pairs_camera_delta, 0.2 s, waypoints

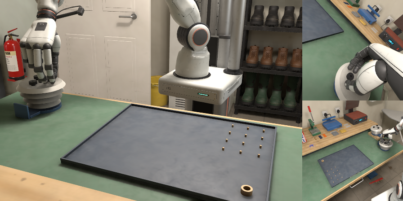R -344 -86 1093, 1 93 36, -7 36 -93, 33, tips 21 39 177, 34 94 178, 9 94 178, -14 57 94, -30 56 84. Base. Camera 1263, 0 -93 -36

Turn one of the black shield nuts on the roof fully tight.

position x=-1 y=+0 z=+0 rotation rx=+0.1 ry=-12.6 rz=-5.0 grip=+1 thumb thumb_x=+0 thumb_y=-1 thumb_z=+0 index index_x=+0 index_y=+0 index_z=+0 middle middle_x=+0 middle_y=+1 middle_z=+0 ring ring_x=+0 ring_y=+0 ring_z=+0 little little_x=+0 little_y=+0 little_z=+1
